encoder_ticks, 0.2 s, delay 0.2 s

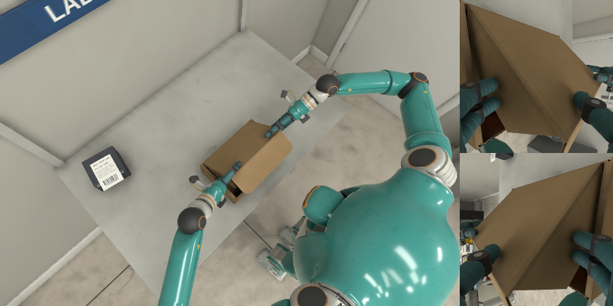R joints 50 71 -39 120 -74 46 -46, 425 -96 159, 18 81 -56, 13 -59 -80, 80, tips 0 -49 145, 12 48 147, -12 49 147. L joints 51 77 -44 122 -69 39 -49, 420 112 158, 21 -81 -55, -11 -58 81, 81, tips 0 49 145, 12 -49 147, -12 -49 146. Torso joints 482. Base. Camera 248 311 996, 25 -28 -93, -71 -71 3
2617,2851,1609,3411,1208,2571,1530,80,0,-49,145,12,48,147,-12,49,147,2632,2926,1550,3435,1269,2494,1491,81,0,49,145,12,-49,147,-12,-49,146,482,0,0,2048

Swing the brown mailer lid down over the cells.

2699,2877,1578,3404,1172,2667,1582,79,0,-49,145,12,47,147,-12,47,146,2636,3026,1600,3458,1400,2523,1507,79,0,49,145,12,-48,147,-12,-47,146,483,0,0,2048
